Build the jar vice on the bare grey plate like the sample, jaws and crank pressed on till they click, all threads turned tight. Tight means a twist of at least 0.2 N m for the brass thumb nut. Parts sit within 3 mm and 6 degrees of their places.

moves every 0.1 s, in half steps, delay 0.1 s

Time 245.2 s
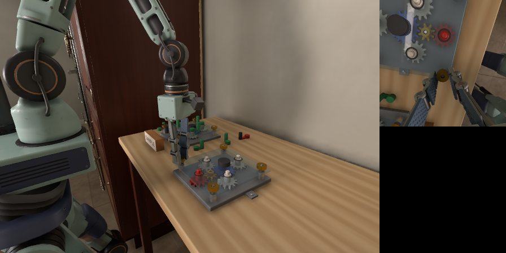C519 R491565382500600500436501423026e444422385

R502500502500616500500
R502500502500616498500
R502500502500616498500
R502500502500616500500
R502500502500614500500
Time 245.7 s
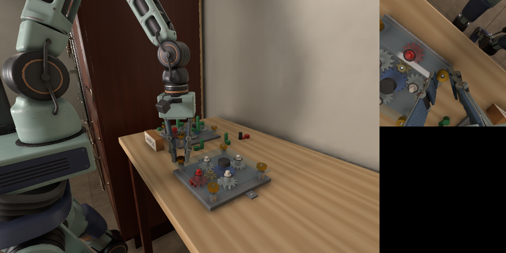C519 R491565382500600501402500521026e442423394

R502498502500596498500
R502498502500574498510
R502498502500542500500
hold
hold
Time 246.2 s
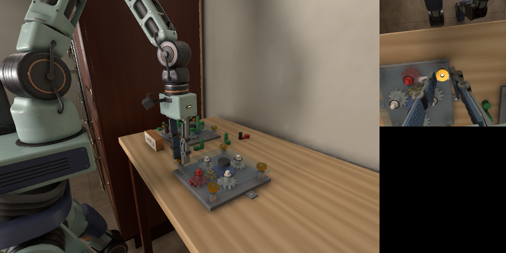C519 R492565383500600501437500577036e441426401

hold
hold
R498500500500470498500
R498502500500438498500
R500502500500412500500
R500500500500394500500
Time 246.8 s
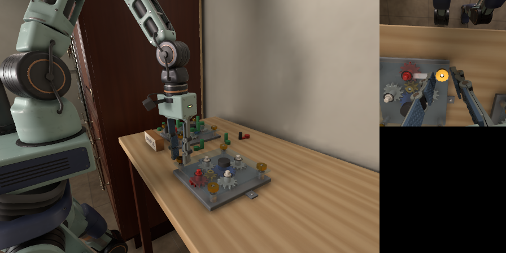C519 R491565383501600501421501561036e441425399

R500500500500386500500
R500500500500386500500
R502500500500386500500
R500500500500384500500
R498500500500384500500
